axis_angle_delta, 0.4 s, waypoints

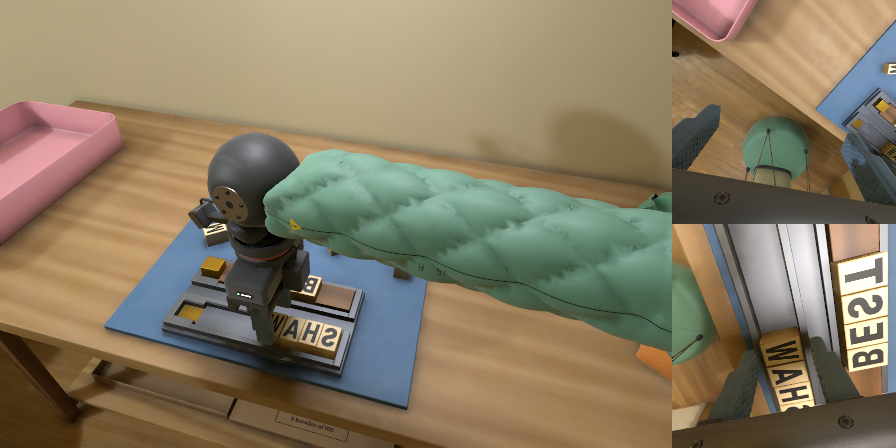R 609 -230 861, 0 0 -100, 91 -41 0, 47. L 754 115 1126, 0 0 -100, 0 -100 0, 110. Camera 271 -253 1305, 74 -12 -66, -15 -99 1

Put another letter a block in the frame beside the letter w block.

right position: 4.3 -3.0 2.2; rotation: 0.00 0.01 -1.00 14.3; gripper: 5.4
left position: 0.0 0.0 0.0; rotation: -0.67 -0.74 0.07 0.1
